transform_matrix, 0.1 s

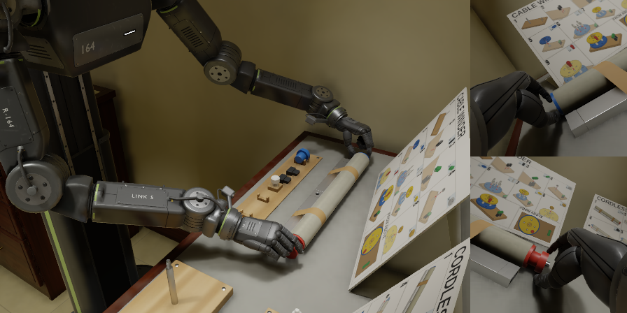R 532 -19 26, 49 35 -80, 87 -7 50, 28, tips 13 11 105, 12 68 106, 5 37 62, -9 34 54, -18 33 49. L 558 408 25, 41 -28 -87, -89 6 -44, 11, tips 12 -23 104, 13 -56 105, 5 -37 62, -8 -34 56, -18 -33 50. Base. Camera 792 -622 639, -45 73 -51, 86 50 -4
right matrix: -0.119 0.866 0.486 0.532 0.935 -0.067 0.348 -0.019 0.334 0.496 -0.801 0.026; gripper: 0.028; thumb: 0.013 0.011 0.105; index: 0.012 0.068 0.106; middle: 0.005 0.037 0.062; ring: -0.009 0.034 0.054; little: -0.018 0.033 0.049
left matrix: -0.174 -0.894 0.412 0.558 -0.957 0.056 -0.284 0.408 0.231 -0.444 -0.866 0.025; gripper: 0.011; thumb: 0.012 -0.023 0.104; index: 0.013 -0.056 0.105; middle: 0.005 -0.037 0.062; ring: -0.008 -0.034 0.056; little: -0.018 -0.033 0.050
base: 0.000 0.000 0.000

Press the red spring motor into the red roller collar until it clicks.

right matrix: -0.173 0.895 0.410 0.531 0.868 -0.058 0.493 -0.029 0.465 0.441 -0.767 0.025; gripper: 0.029; thumb: 0.013 0.010 0.105; ring: -0.009 0.034 0.055
left matrix: -0.174 -0.894 0.412 0.558 -0.957 0.056 -0.283 0.408 0.230 -0.444 -0.866 0.025
